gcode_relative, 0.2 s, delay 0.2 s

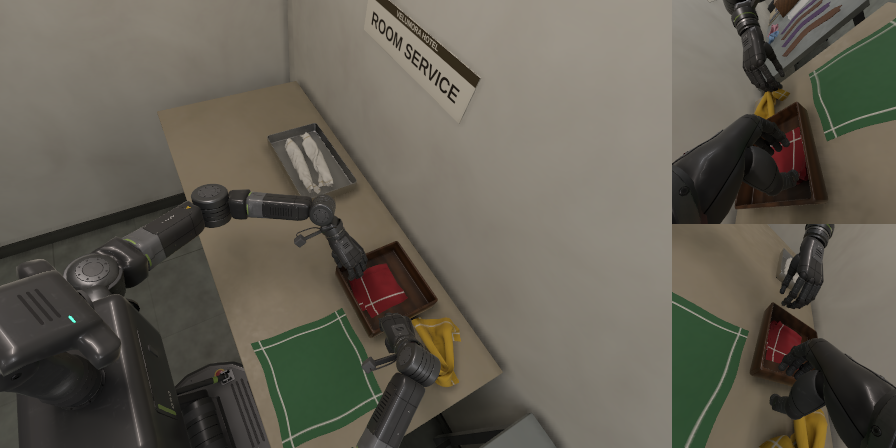R 586 -116 934, 9 0 -100, 32 95 3, 38, tips 14 21 125, 21 73 125, 4 73 125, -13 74 122, -28 76 109. L 585 114 935, 10 -5 -99, -24 97 -7, 37, tips 15 -21 124, 21 -73 126, 4 -74 126, -12 -73 122, -28 -76 109. Base. Camera 266 -249 1875, 33 46 -82, 87 -48 8

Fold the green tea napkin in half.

T1 G91 G1 X-0.3 Y-0.9 Z0.0 A0.0 B0.0 C0.0 S37.7
T2 G91 G1 X-0.3 Y-0.9 Z0.2 A0.2 B-0.1 C0.0 S37.6
M100 (base) -37.5 -23.3 -2.1
